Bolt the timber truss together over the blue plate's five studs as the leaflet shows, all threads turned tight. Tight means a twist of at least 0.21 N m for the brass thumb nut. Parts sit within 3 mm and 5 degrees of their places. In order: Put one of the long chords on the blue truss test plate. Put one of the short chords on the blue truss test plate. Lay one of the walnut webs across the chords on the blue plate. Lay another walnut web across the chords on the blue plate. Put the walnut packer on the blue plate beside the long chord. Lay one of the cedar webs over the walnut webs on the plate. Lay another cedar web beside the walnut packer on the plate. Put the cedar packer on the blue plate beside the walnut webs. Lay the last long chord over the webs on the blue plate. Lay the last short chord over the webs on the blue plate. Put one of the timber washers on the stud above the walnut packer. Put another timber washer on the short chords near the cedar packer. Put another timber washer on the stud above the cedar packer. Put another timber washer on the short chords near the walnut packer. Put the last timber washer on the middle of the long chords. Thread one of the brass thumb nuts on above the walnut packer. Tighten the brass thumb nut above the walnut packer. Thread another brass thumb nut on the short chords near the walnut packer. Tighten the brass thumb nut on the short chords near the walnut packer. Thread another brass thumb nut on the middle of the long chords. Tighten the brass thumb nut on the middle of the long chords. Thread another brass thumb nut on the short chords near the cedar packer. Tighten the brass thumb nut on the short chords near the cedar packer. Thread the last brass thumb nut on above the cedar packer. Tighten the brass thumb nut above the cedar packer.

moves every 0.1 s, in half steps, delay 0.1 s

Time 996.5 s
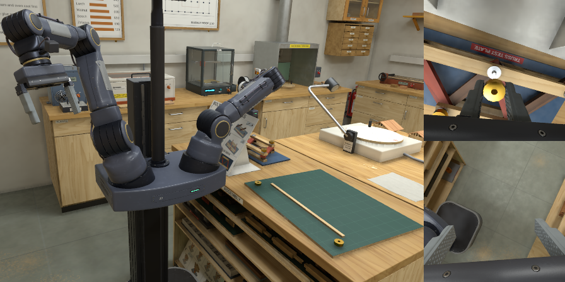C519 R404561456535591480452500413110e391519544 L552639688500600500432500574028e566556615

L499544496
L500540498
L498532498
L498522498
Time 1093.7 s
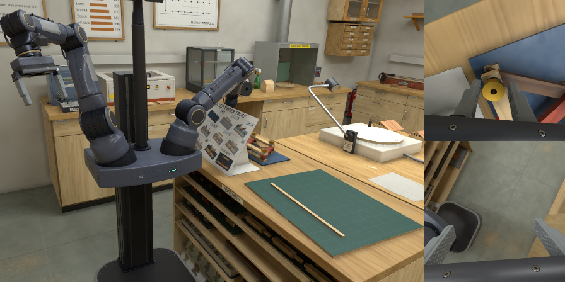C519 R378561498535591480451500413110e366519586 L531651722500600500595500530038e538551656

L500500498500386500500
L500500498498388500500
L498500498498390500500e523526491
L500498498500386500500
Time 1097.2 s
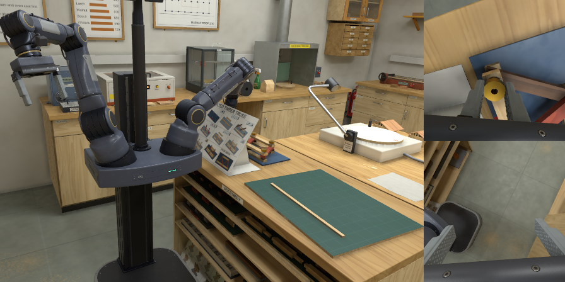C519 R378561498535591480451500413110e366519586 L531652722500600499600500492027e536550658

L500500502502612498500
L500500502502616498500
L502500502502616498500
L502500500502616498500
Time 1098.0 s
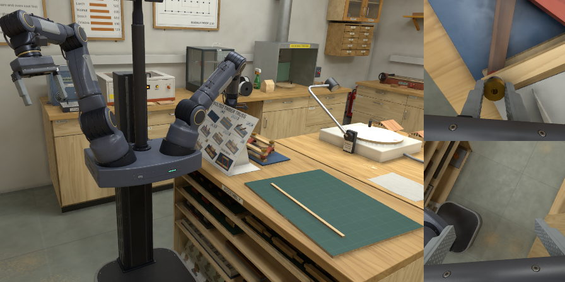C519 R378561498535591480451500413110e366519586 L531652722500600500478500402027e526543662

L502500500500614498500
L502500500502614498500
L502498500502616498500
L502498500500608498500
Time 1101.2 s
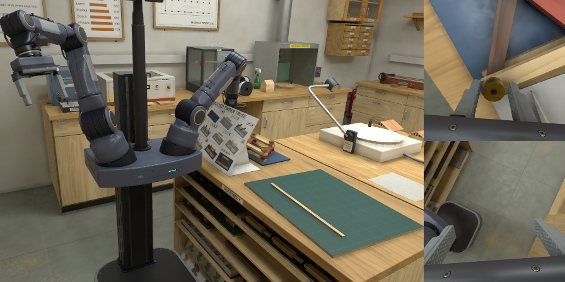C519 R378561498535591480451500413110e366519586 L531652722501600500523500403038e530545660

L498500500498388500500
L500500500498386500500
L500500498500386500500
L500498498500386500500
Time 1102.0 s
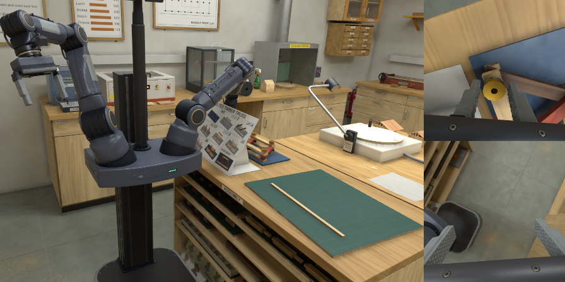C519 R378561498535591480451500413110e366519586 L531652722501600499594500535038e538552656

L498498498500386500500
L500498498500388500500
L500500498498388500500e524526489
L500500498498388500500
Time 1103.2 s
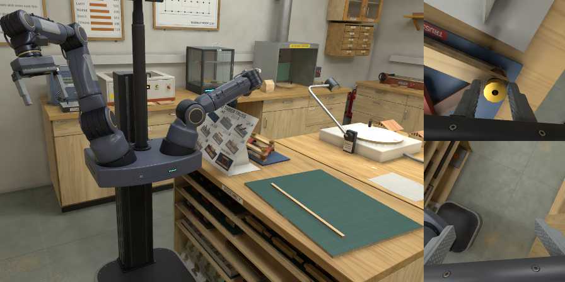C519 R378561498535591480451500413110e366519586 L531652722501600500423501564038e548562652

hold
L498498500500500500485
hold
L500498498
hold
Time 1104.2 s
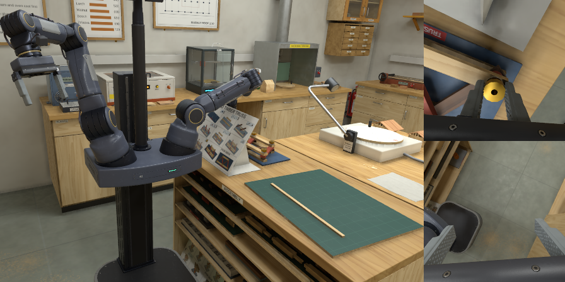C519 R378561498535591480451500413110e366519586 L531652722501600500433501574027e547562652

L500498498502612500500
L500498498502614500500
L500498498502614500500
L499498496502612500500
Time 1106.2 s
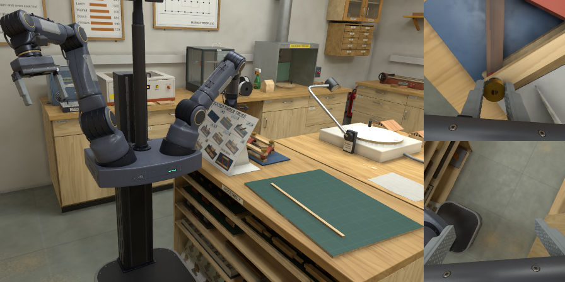C519 R378561498535591480451500413110e366519586 L531652722500600500466500406027e526543662

L499498496502612498500
L499498496500612498500
L500498498500610498500
L500498498502586498500
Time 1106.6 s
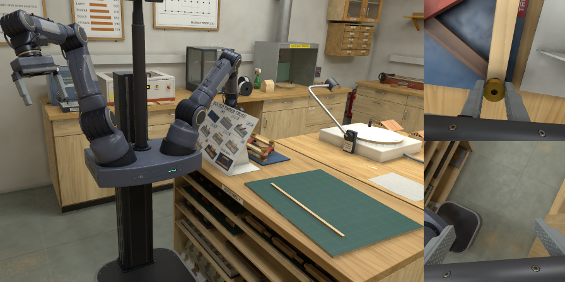C519 R378561498535591480451500413110e366519586 L531652722500600500407500463027e521541665

L500498498502542498500
hold
hold
L500498498500500500511
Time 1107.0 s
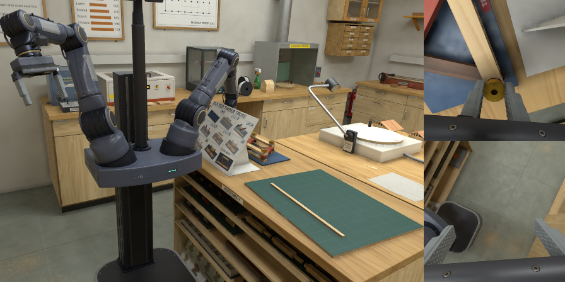C519 R378561498535591480451500413110e366519586 L531652722500600500400500491027e520541665

hold
hold
hold
hold
hold
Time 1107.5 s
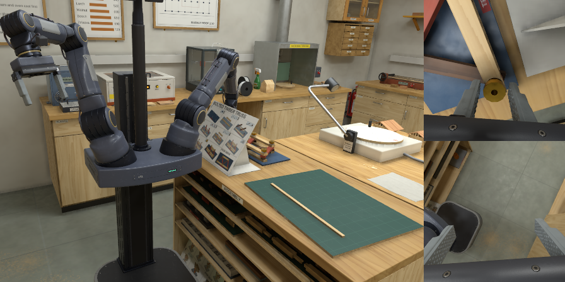C519 R378561498535591480451500413110e366519586 L531652722500600500400500491038e520541665

L500498498500492500500
L500498498500452500500
L500498498500410500500
L500500498500390500500
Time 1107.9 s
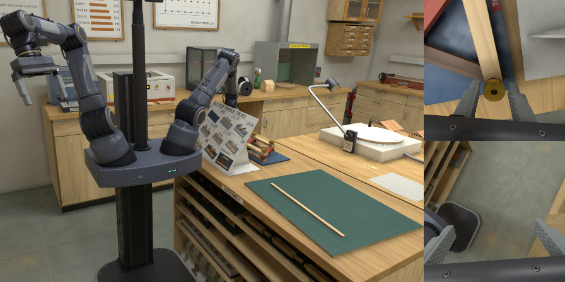C519 R378561498535591480451500413110e366519586 L531652722500600500409500458038e521541664

L500500498500388500500
L500500498498390500500e528512488
L500498500498386500500
L500498500500386500500
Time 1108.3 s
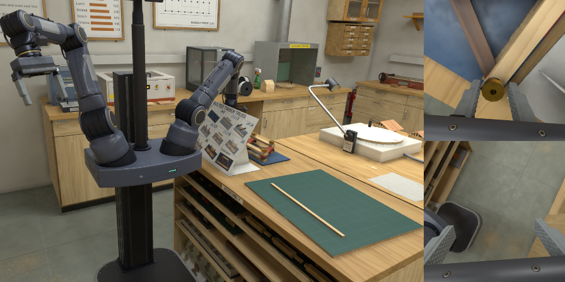C519 R378561498535591480451500413110e366519586 L531652722500600500471500404038e527544662

L500500498500388500500
L500500498498388500500
L500498498498386500500
L500498498498386500500
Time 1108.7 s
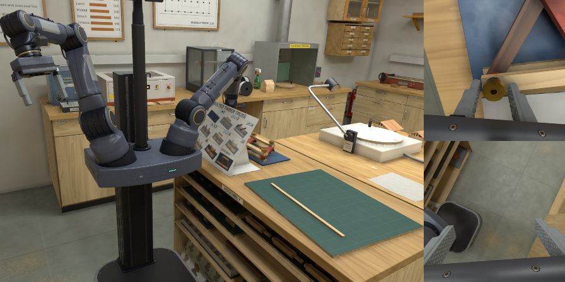C519 R378561498535591480451500413110e366519586 L531652722501600500553499415038e531546660

L498500498500390500500
L498500500500390500500
L500498498498388500500
L500498498498388500500
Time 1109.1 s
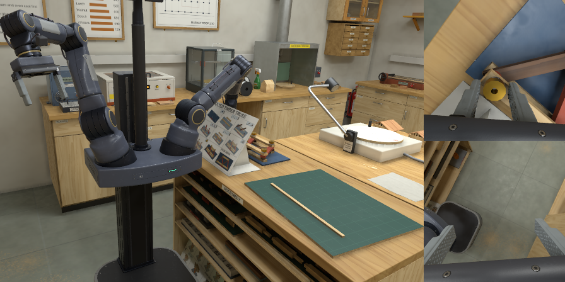C519 R378561498535591480451500413110e366519586 L531652722501600500599499483038e536549658

L500498498498388500500
L500500500498386500500
L500500500500386500500e524524489
L498498498500386502500
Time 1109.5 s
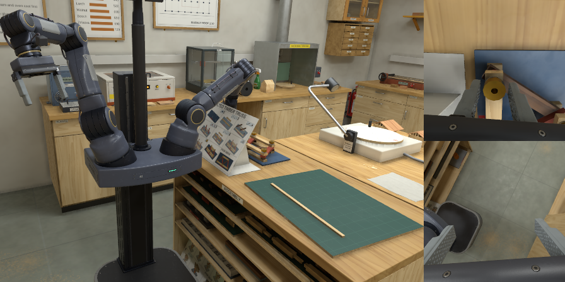C519 R378561498535591480451500413110e366519586 L531652722501600500578499562038e540553656

L499498496498386500500
L500498500500390500500
L498500500500388500500
L498500498498390500500
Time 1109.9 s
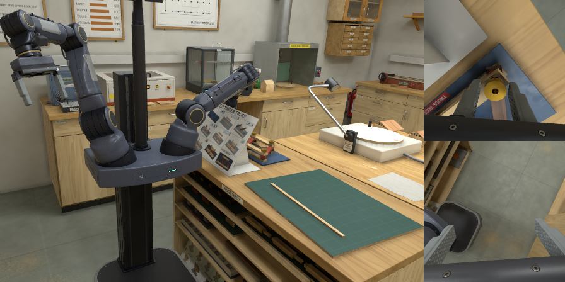C519 R378561498535591480451500413110e366519586 L531652722501600500505500600038e544558654

L498500498498388500500e519526492
L500498500500386500500
L500498498500394500500
L500498498500432500500
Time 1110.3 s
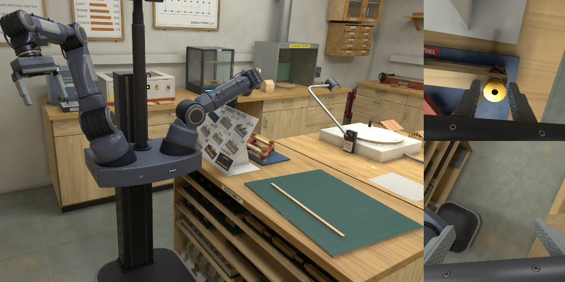C519 R378561498535591480451500413110e366519586 L531652722501600500430501572038e548562652

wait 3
L498498498500500500500
L498498498500500500485
hold
L500500500
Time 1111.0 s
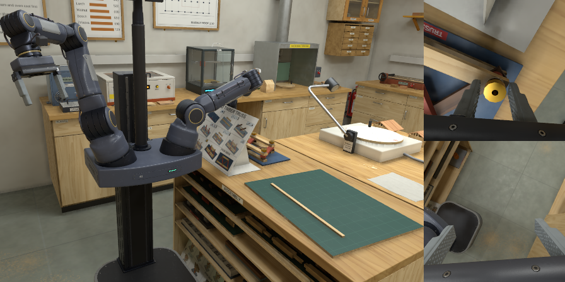C519 R378561498535591480451500413110e366519586 L531652722501600500423501564038e548563652

hold
hold
hold
L500498498500508500500
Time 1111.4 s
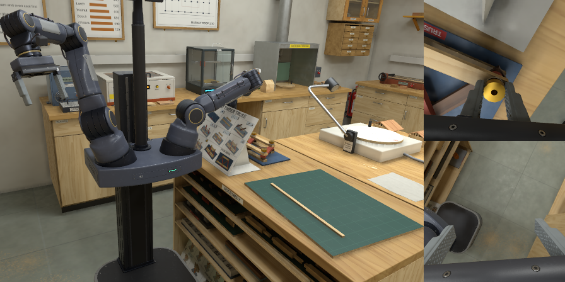C519 R378561498535591480451500413110e366519586 L531652722501600500423500564027e548563652

L500498498500546500494
L500498498500588500500e491486504
L500498498500608500500
L500498498502614500500
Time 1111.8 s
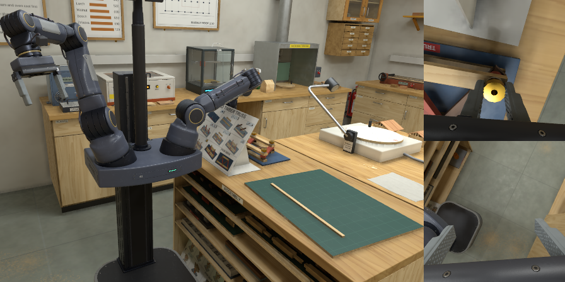C519 R378561498535591480451500413110e366519586 L531652722500600500457500590027e546561653

L500498498502616498500
L502498498500612498500
L501498496500614500500
L501498496502612498500e485482505
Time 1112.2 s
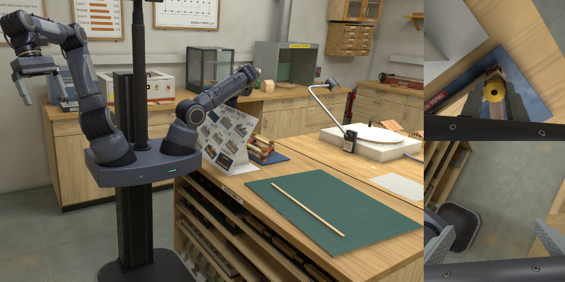C519 R378561498535591480451500413110e366519586 L531652722500600500540500592027e542555655

L501498496502614498500
L499498496502612500500
L499498496500612500500
L499498496500612498500
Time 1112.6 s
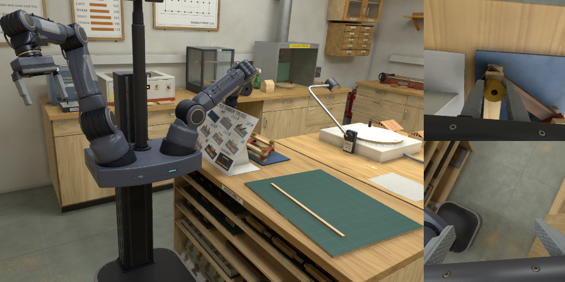C519 R378561498535591480451500413110e366519586 L531652722500600500595500531027e538552657

L499498496500614498500
L499498496500614498500
L499498496500614498500
L499498496502612498500
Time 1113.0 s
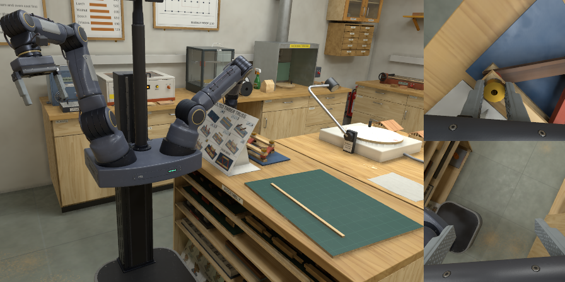C519 R378561498535591480451500413110e366519586 L531653722500600500586500449027e534548659

L499498496502612498500
L499498496500614500500
L499498496500612500500
L499498496500612500500
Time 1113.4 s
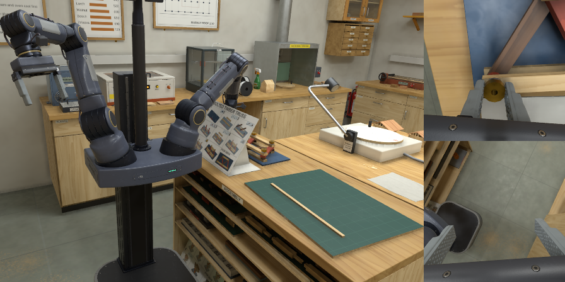C519 R378561498535591480451500413110e366519586 L531653722500600500519500402027e529545661

L499498496502612500500
L499498496502614498500
L499498496502614498500
L499498496502614500500
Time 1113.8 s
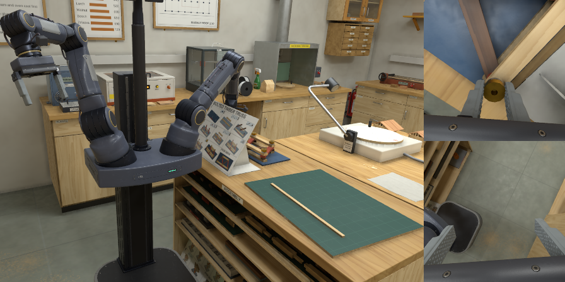C519 R378561498535591480451500413110e366519586 L531653722500600500439500420027e524542663

L500498498502614500500
L500498498500606498500
L500498498500564498500
hold
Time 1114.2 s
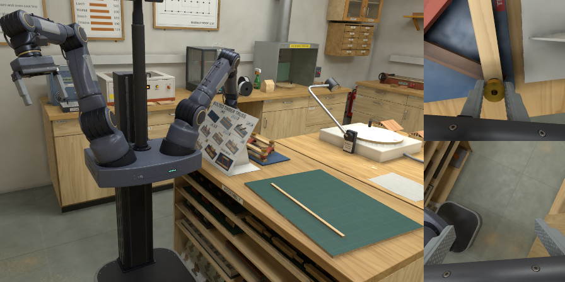C519 R378561498535591480451500413110e366519586 L531653722500600500401500486027e520541665

hold
hold
L500498498500500498511
hold
hold
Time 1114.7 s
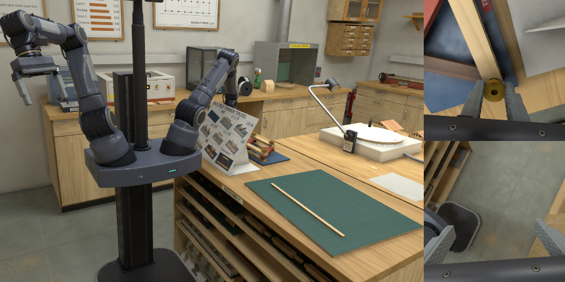C519 R378561498535591480451500413110e366519586 L531653722500600499400500490028e520541666

hold
L500498498500474500500e511502494
L500498498500430500500
L500500498500400500500
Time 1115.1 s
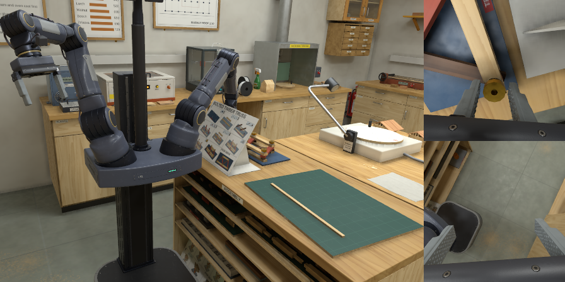C519 R378561498535591480451500413110e366519586 L531652722501600499403500476038e522542664

L498500498500388500500
L500498498498388500500
L500498498498386500500
L500498500498386502500
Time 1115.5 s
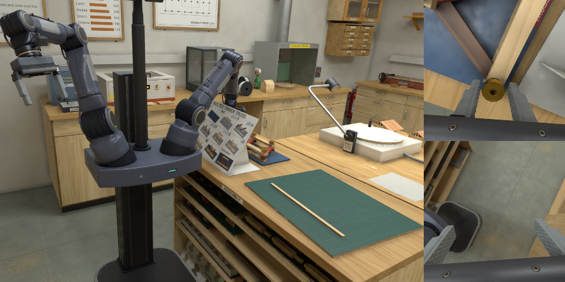C519 R378561498535591480451500413110e366519586 L531652722501600500452500412038e526543662

L500500498498388502500
L500500500500388500500
L498498498500388500500
L498498498498386500500
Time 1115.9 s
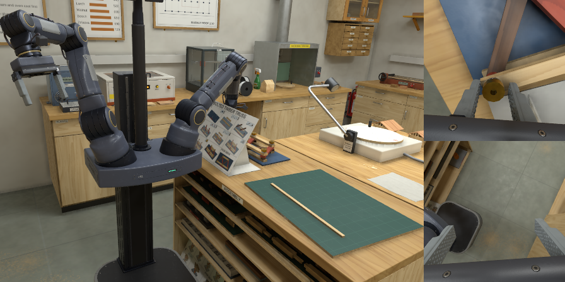C519 R378561498535591480451500413110e366519586 L531653722501600500534500406038e531546660

L500500498498386500500
L502500500500390500500
L500498498500388500500e526520487
L498498498498386500500
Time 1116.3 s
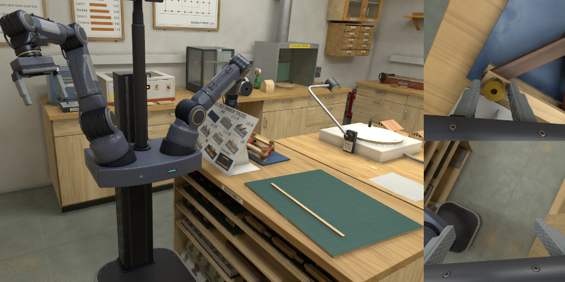C519 R378561498535591480451500413110e366519586 L531653722501600500593499462038e536549658

L500498498498386500500
L500500500500390500500
L500500498500388500500
L498498498498388500500
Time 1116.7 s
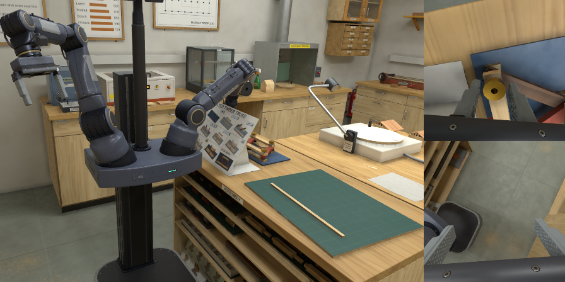C519 R378561498535591480451500413110e366519586 L531653722501600500590499545038e540553655

L498498498498386500500
L500500500500388500500
L500500498500386500500
L500498498498388500500e521526492
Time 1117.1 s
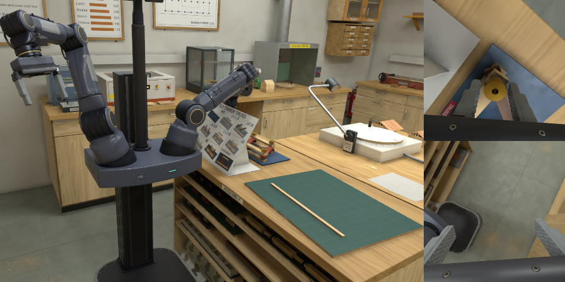C519 R378561498535591480451500413110e366519586 L531653722501600500525500597038e544557654

L500498500498390500500
L500500500500388500500
L498500498500388500500
L498498498500412500500
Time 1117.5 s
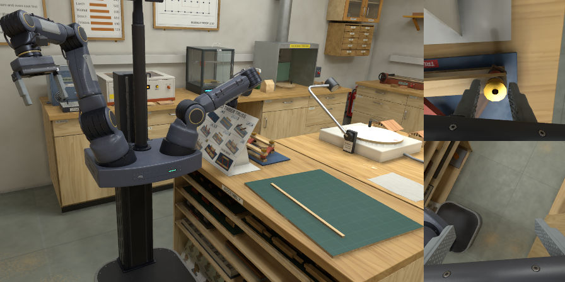C519 R378561498535591480451500413110e366519586 L531653722501600500444501583038e548562652

L500498498500458500500
hold
hold
hold
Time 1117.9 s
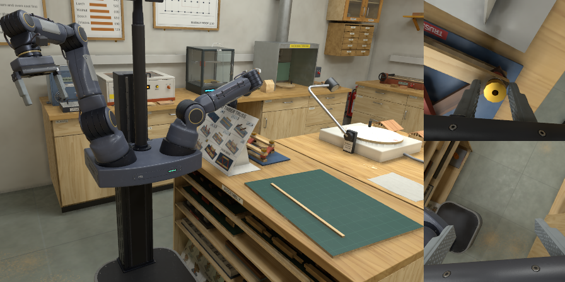C519 R378561498535591480451500413110e366519586 L531653722501600500423501563038e548563652

L500498500500500500485
hold
hold
L498500498
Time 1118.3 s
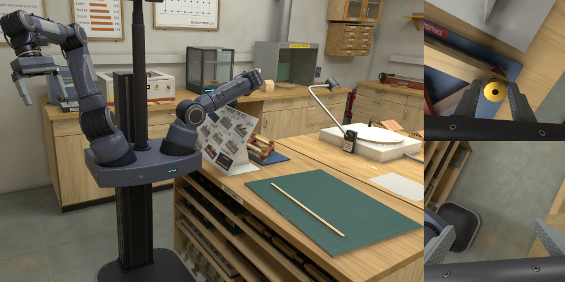C519 R378561498535591480451500413110e366519586 L531652722501600500423501563038e548563652

hold
hold
hold
L500498498500502500494
L500500498500526500500
